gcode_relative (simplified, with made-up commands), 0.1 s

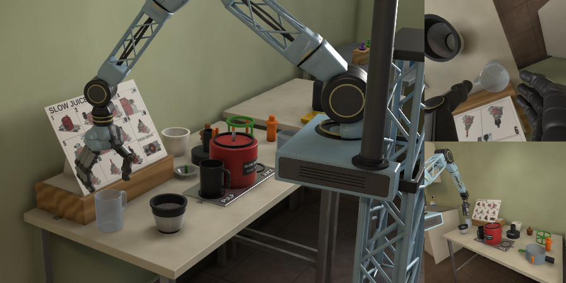R 724 196 170, 0 0 -100, 57 82 -1, 97, tips 0 -61 176, 30 59 178, 0 59 178, -30 59 178. Base. Camera -353 1665 957, 41 -84 -35, -90 -44 0

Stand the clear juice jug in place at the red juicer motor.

G91 G1 X0.3 Y-0.7 Z-4.2 A0.0 B0.0 C0.0 S97.4
